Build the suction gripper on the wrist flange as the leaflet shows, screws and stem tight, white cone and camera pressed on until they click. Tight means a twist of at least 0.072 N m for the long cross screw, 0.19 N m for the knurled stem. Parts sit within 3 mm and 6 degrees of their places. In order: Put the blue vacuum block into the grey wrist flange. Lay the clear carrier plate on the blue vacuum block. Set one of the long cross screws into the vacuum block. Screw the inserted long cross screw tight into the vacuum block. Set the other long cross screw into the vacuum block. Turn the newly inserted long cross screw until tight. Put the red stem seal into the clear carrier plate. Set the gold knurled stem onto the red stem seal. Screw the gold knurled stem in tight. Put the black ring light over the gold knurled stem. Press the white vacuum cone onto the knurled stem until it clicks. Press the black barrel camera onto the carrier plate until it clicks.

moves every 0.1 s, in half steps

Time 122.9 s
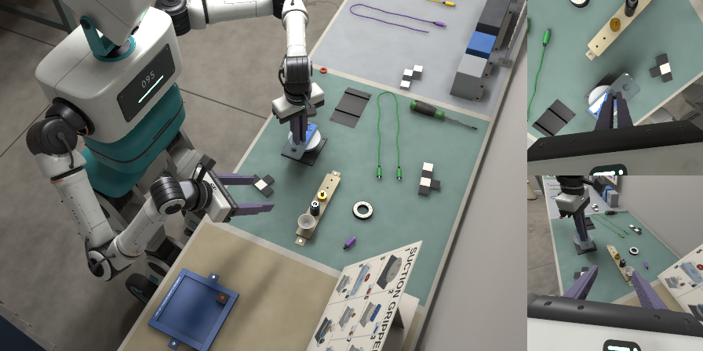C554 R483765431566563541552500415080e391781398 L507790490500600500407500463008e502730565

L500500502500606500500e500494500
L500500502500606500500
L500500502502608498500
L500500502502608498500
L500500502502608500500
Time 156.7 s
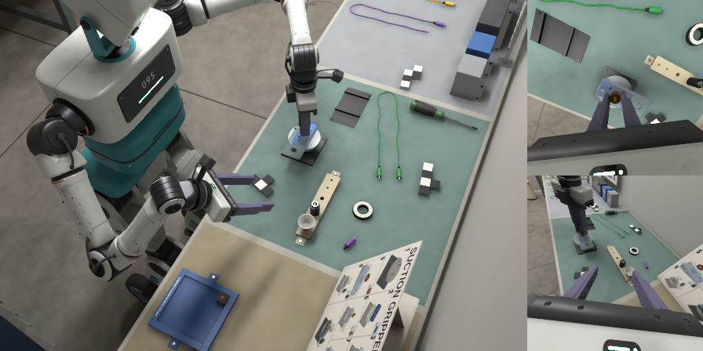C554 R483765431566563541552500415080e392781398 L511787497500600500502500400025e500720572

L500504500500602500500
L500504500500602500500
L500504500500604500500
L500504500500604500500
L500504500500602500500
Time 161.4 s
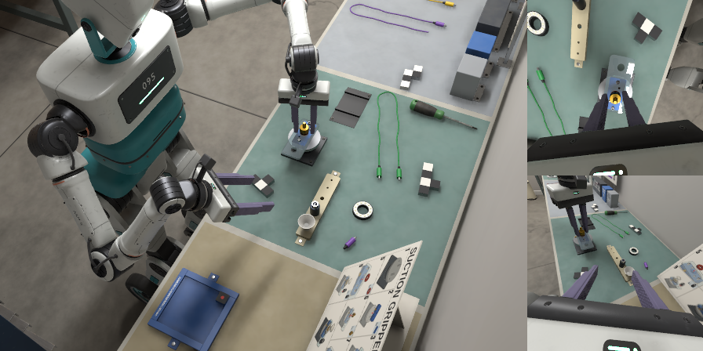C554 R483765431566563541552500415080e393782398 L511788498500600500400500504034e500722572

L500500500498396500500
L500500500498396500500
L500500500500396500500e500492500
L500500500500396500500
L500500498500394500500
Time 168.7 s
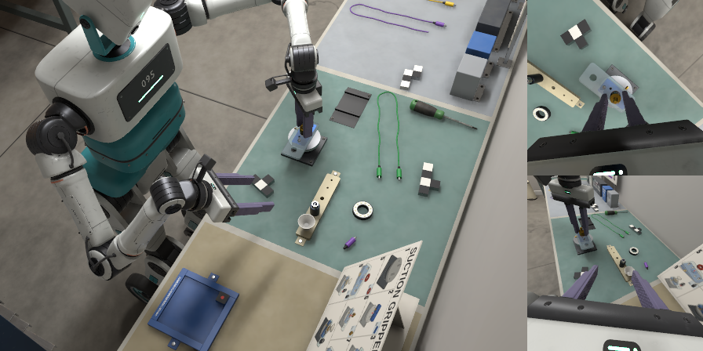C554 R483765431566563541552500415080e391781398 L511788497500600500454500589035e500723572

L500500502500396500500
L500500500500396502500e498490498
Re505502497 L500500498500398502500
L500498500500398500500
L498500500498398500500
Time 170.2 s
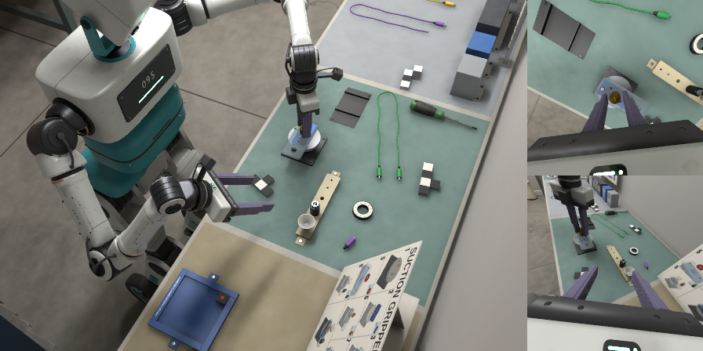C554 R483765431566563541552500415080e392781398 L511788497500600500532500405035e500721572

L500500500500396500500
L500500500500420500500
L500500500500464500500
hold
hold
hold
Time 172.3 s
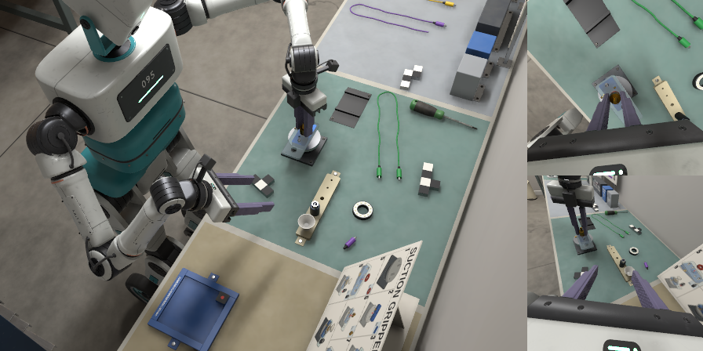C554 R483765431566563541552500415080e391781398 L511788497500600500552500415025e500720572

L500498500500600500500
L500498500500602500500
L500498500500604500500
L500498500500602500500e500498502
L500498500500602500500
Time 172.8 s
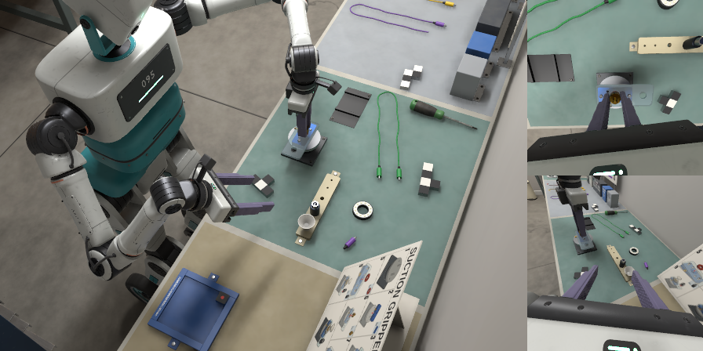C554 R483765431566563541552500415080e391781398 L511788498500600500457500410025e500721572

L500498500500604500500
L500498500500604500500
L500498500500602498500
L500498500500602498500e500498502
Re506504499 L500498500500604500500
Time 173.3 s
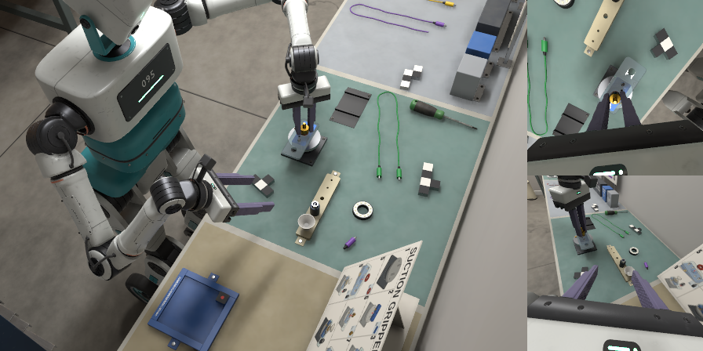C554 R483765431566563541552500415080e391781398 L511788498500600500401500487025e500722572

L500498500500604500500e500500500
L500498500500602498500
L500498500500602498500
L498498500500604500500
L498498500500604500500
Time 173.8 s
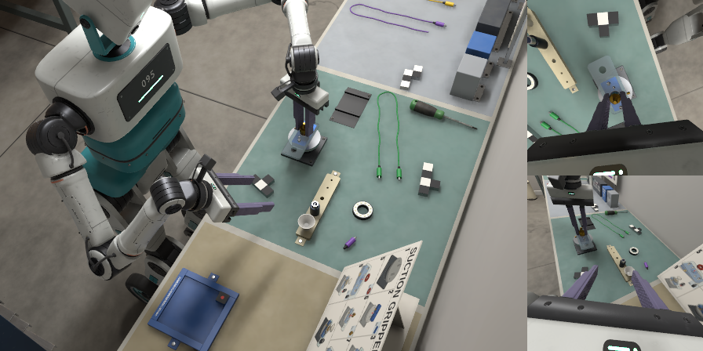C554 R483765431566563541552500415080e391781399 L511788498500600500435500576025e500723572

L498498500500602498500
L498498500500602498500e498494498
Re505502497 L498498500502604500500
L498498500502604500500
L498498500500602500500
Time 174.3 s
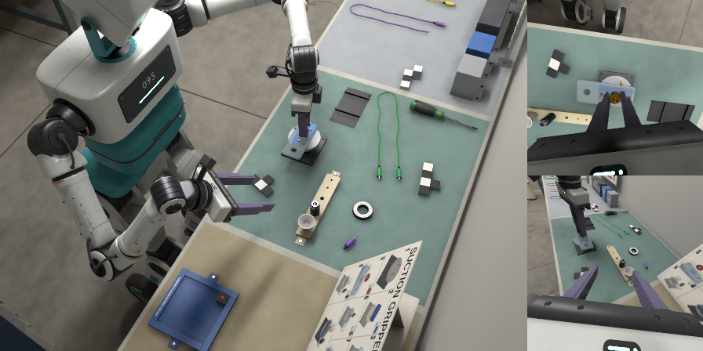C554 R483765431566563541552500415080e392781398 L511789497500600500529500596025e500722572

L498498500500602500500
L498498500500604500500
L498498500500604500500
L500496500500578498500
L500496500500536498500
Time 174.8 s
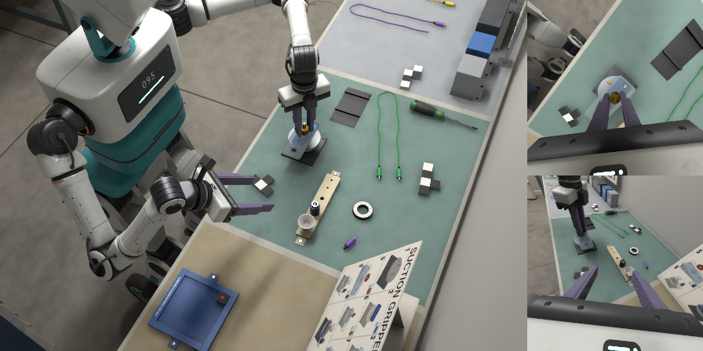C554 R483765431566563541552500415080e392781398 L511789497500600500594500535025e500724572

hold
hold
L500496500500500500500
hold
L500496500500500498510
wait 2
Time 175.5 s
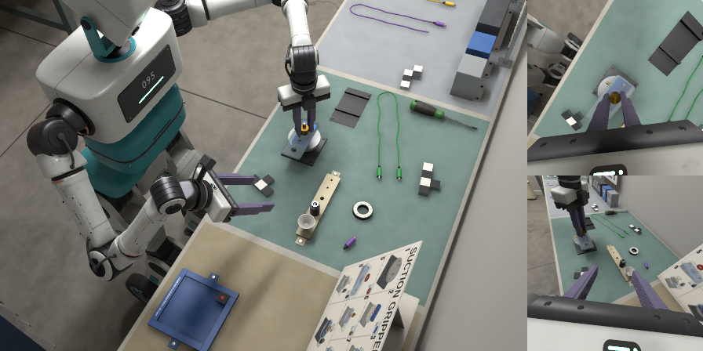C554 R483765431566563541552500415080e392781398 L511789497500600500595500532026e500724572

L500498500500500500500
L498502502
hold
L500500502500476500500
L500500500500434500500
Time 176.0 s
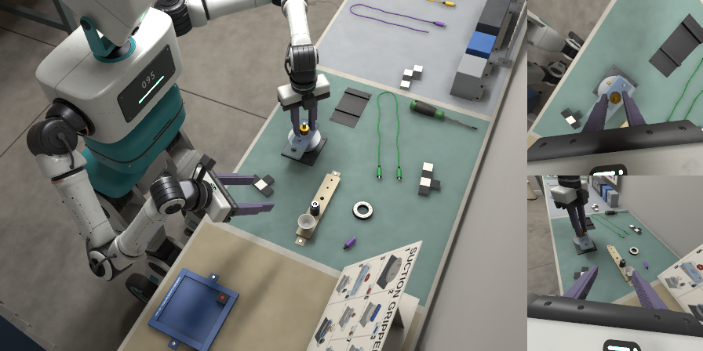C554 R483765431566563541552500415080e392781398 L511788498500600500592500539035e500724572

L500502500500406500500
L500502500500398500500
L500500500500398500500e500494502
L500498500500398500500
L500500500498396500500
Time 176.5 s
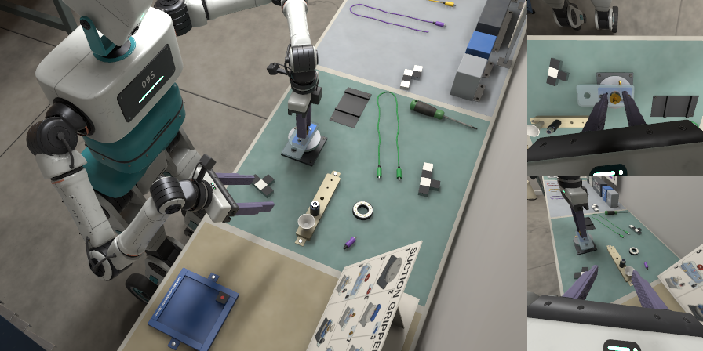C554 R483765431566563541552500415080e392781398 L511788498501600500522500598035e500723572

L500502500498396502500
L500500500500398502500e500496502
L500500500500398500500
L500500498500398500500
L500500500500398500500
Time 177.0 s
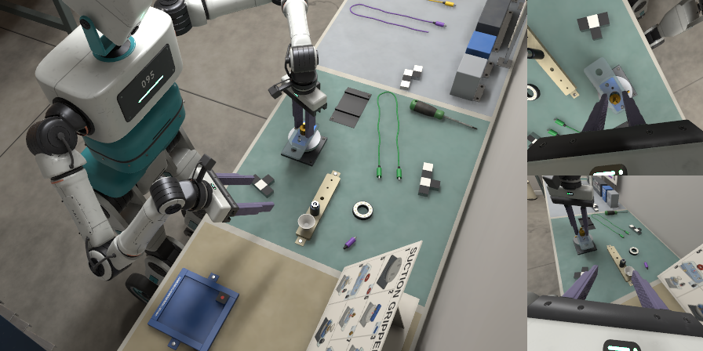C554 R483765431566563541552500415080e391781398 L511788497500600500430500571035e500723572

L500500500498398500500e498490502
L500500500498398500500
L500498500500396500500
L500498500500396500500
L500502500500398500500
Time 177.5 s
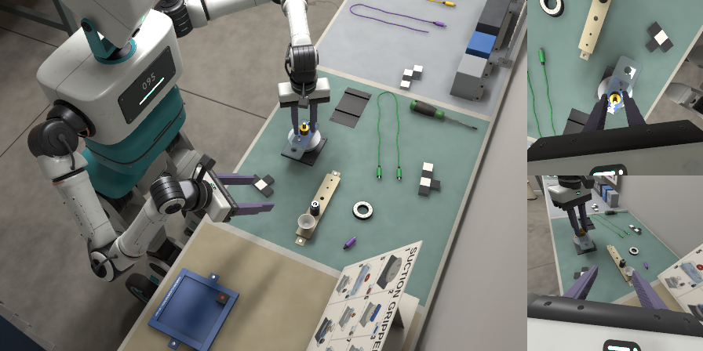C554 R483765431566563541552500415080e393782398 L511788497500600500402500480035e500722572

L500502500498398500500
L500500500498398500500
L500500500500398500500e500490498
L500500500500396500500
L500500500500396500500
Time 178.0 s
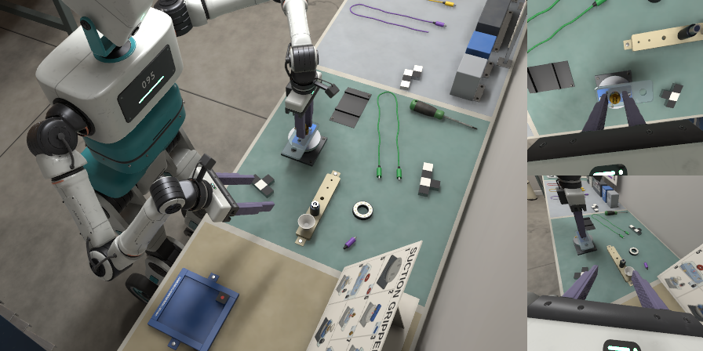C554 R483765431566563541552500415080e392781398 L511788497500600500464500407035e500721572

L500502500500398500500
L500500500500398500500
L500500500498398500500
L500500500498398500500
L500500500500420500500e500494502
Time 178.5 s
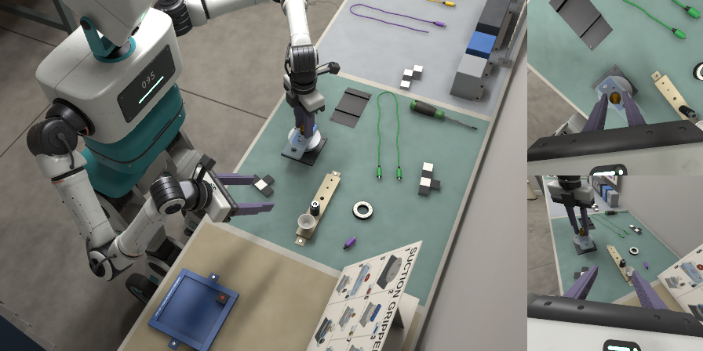C554 R483765431566563541552500415080e392781398 L511789497500600500558499419035e500721572

L500500500500462500500
hold
hold
hold
L500500500500500500484
hold
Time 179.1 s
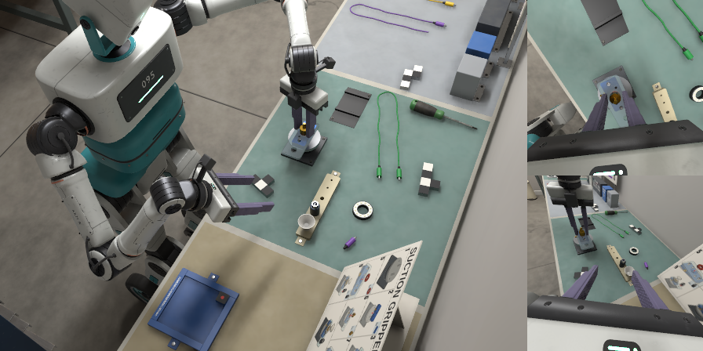C554 R483765431566563541552500415080e391781398 L511789497500600500571499429035e500720572

hold
hold
hold
hold
L500500500502524500500
L500500500502566500490
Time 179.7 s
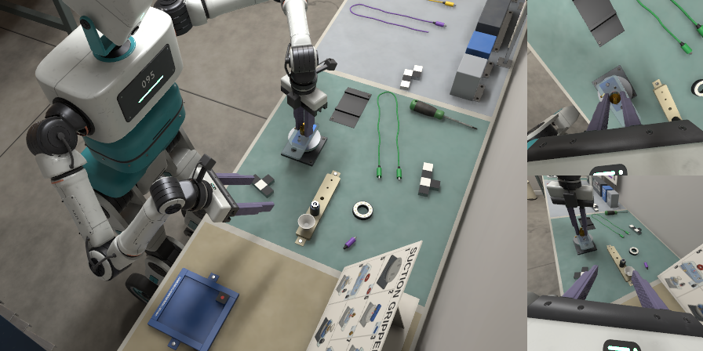C554 R483765431566563541552500415080e392781398 L511789497500600500560500420025e500720572

L500500500500594500500
L500500500500602500500
L500500500500604500500e500500500
L500498500502604500500
L500498500502602500500
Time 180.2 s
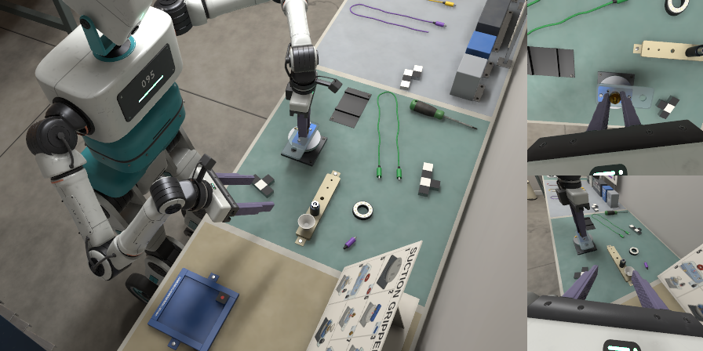C554 R483765431566563541552500415080e391781398 L511789498500600500466500406025e500721572

L500498500500602500500
L500498500500604500500
L500498500500604500500e500498500
L500498500500602500500
L500498500500602498500
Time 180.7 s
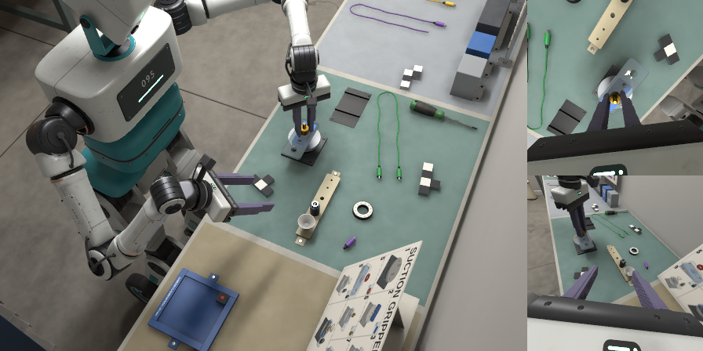C554 R483765431566563541552500415080e391781398 L511789498500600500403500477025e500722572

L500498500500604498500
L500498500502604498500
L500498500502602498500
L500498500500602500500e500498500
Re506504499 L498498500500604500500
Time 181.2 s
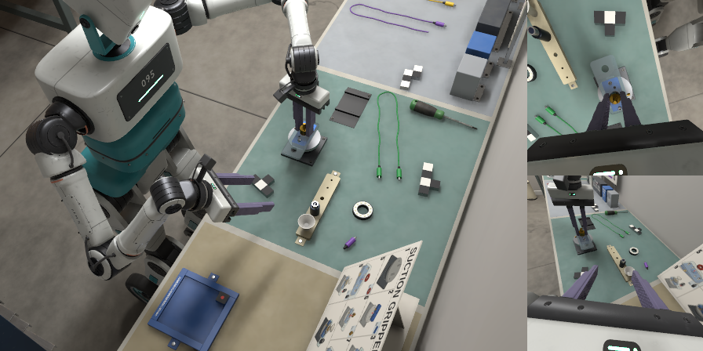C554 R483765431566563541552500415080e391780398 L511789498500600500428500569025e500723572

L498498500500604500500e500500500
L498498500500602500500
L498498500500602500500
L498498500500604500500
L498498500500604500500
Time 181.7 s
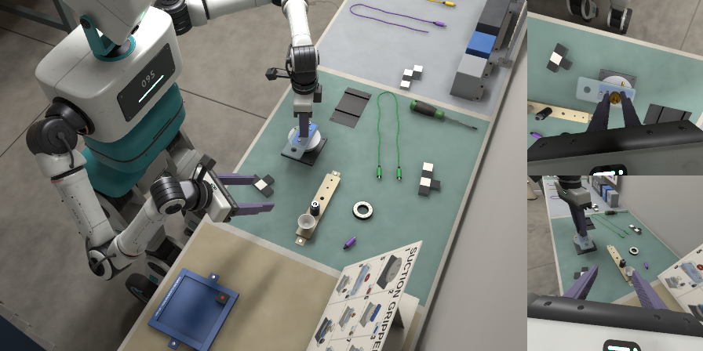C554 R483765431566563541552500415080e391781399 L511789497500600500520500598025e500724572

L498498500500602498500e500498500
Re505502497 L498498500500602498500
L498498500502604500500e500498500
L498498500502604500500
L500498500500578500500
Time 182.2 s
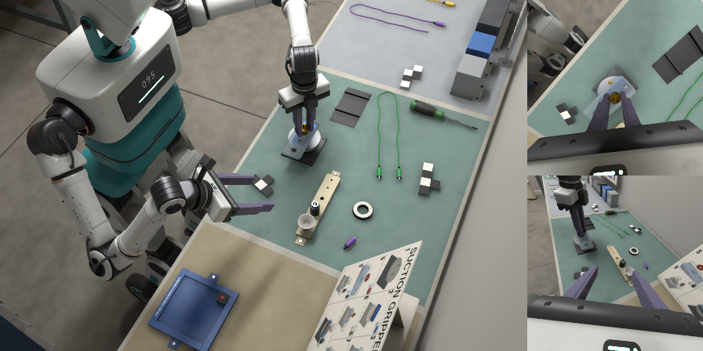C554 R483765431566563541552500415080e392781398 L511789497500600500592500539025e500724572

L500496500500536500500
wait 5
L500494500
hold
hold
L500492500500500498510
hold
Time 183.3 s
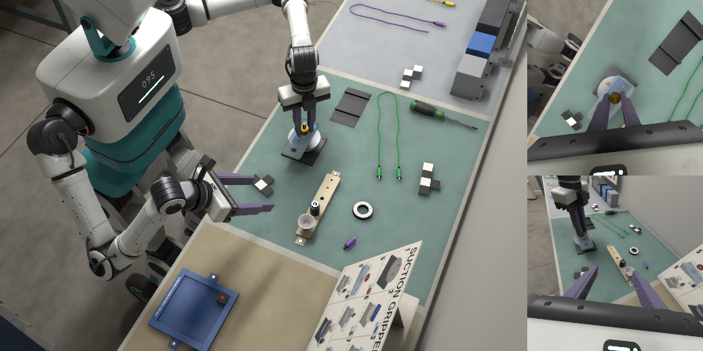C554 R483765431566563541552500415080e392781398 L511789497500600500595500531025e500724572

hold
L500492500500500500500
hold
L498502502
L498504502500476500500
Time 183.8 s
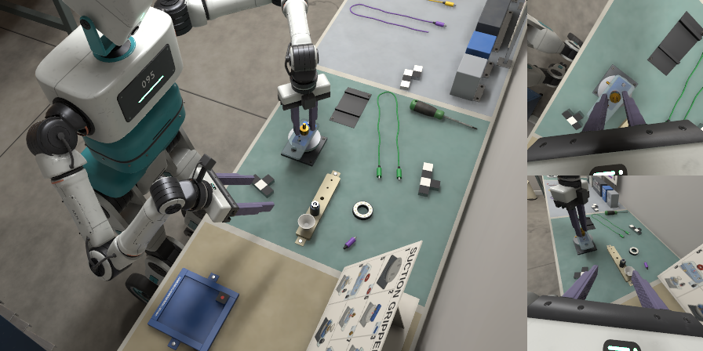C554 R483765431566563541552500415080e392781398 L511788497500600500594500534035e500724572

L500502500500434500500
L500502500500406500500e500496500
L500502500500398500500
L500500500500398502500
L500500500500398502500
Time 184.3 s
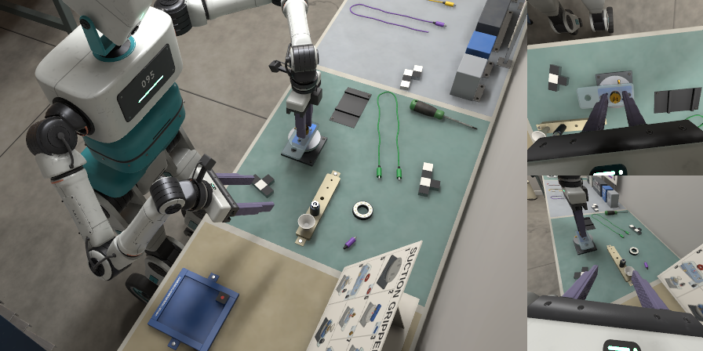C554 R483765431566563541552500415080e391781398 L511788497500600500532500595035e500723572

L500500500500398500500e500496502
L500500500500398500500
L500500500500396500500
L500502500500396500500e499496504
L500502500498398500500
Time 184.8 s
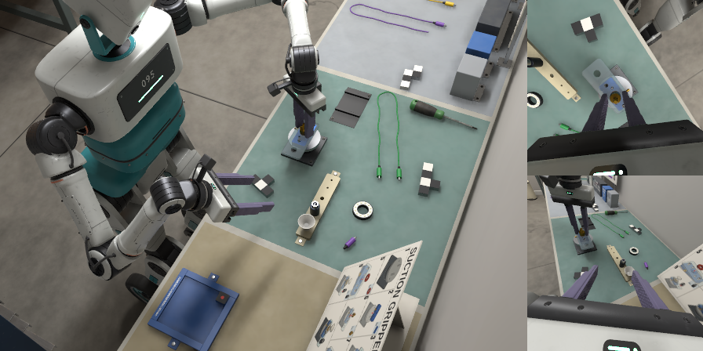C554 R483765431566563541552500415080e391781398 L511788497500600500437500578035e500723572

L498500500498398500500
L500500500500398500500
L500500500500396500500e498490500
Re506504499 L500500500500396500500
L500498500498398500500
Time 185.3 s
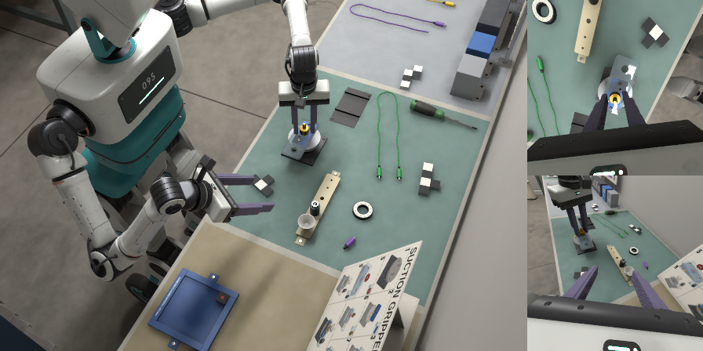C554 R483765431566563541552500415080e392782398 L511788497500600500401500490035e500721572

L500498500498398500500
L500502502500398500500
L500500500500398500500
L500500500500396500500
L500500500500396500500
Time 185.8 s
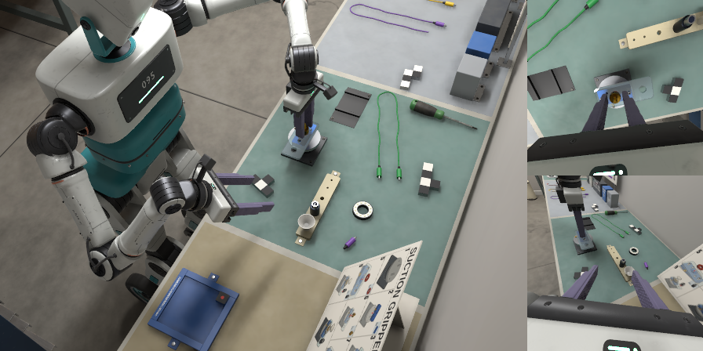C554 R483765431566563541552500415080e392781398 L511788498500600500455500411035e500721572

L500500500498398500500
L500500500498398500500
L500500500500398500500
L500500500500396500500e500494500
L500500500500396500500
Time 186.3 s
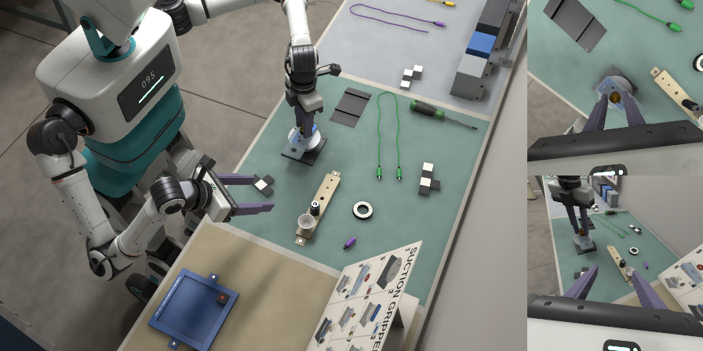C554 R483765431566563541552500415080e392781398 L511788497500600500550500413035e500720572

L500500500500422500500
L500502500500464500500
hold
hold
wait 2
L500502500
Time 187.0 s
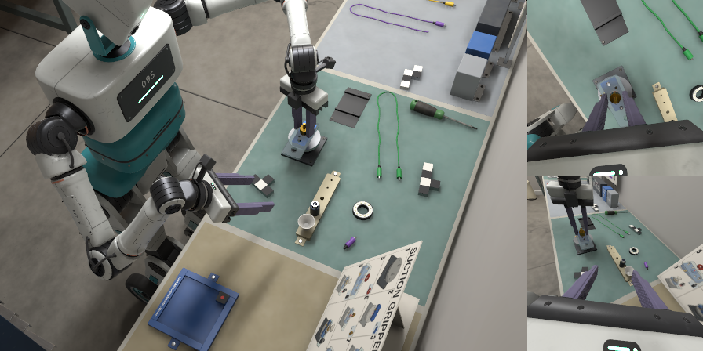C554 R483765431566563541552500415080e392781398 L511788497500600500571500429035e500720572

L500504500
hold
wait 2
L500500500500500500484
hold
hold
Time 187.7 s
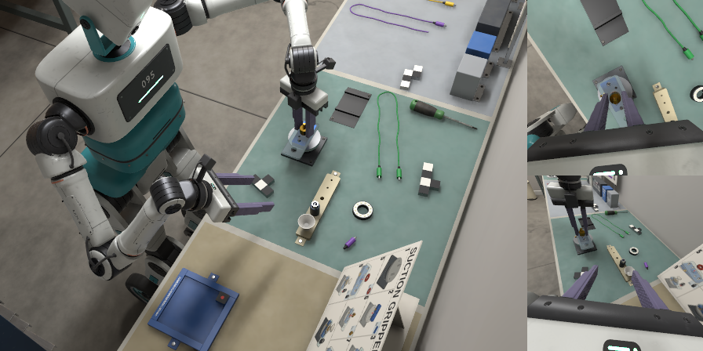C554 R483765431566563541552500415080e392781398 L511789497500600500570500429025e500720572

hold
hold
hold
L500500500500524500500
L500500500500566500490
L500500500500594500500
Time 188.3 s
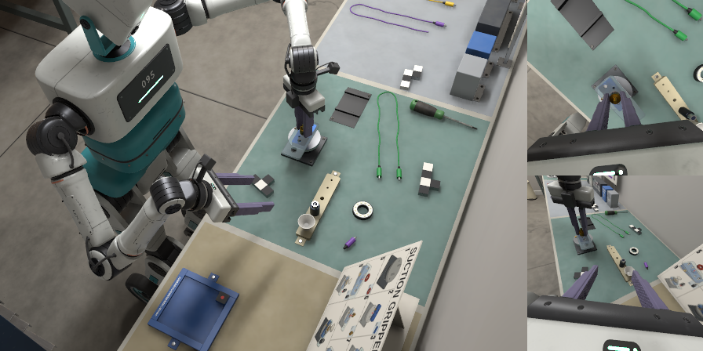C554 R483765431566563541552500415080e392781398 L511789497500600500543500410025e500721572

L500498500500602500500e500498500
L500498500502602500500
L500498500502602500500
L500498500500602500500
L500498500500602500500
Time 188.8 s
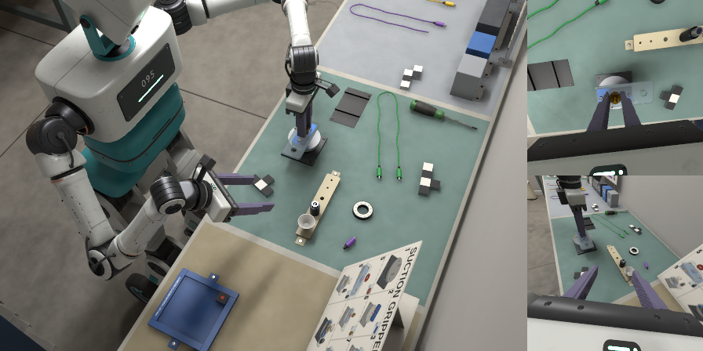C554 R483765431566563541552500415080e391781399 L511789498500600500448500414025e500722572

L500498500502604500500
L500498500502604500500e500498500
L500498500500602500500
L500498500500602500500
L500498500500604498500
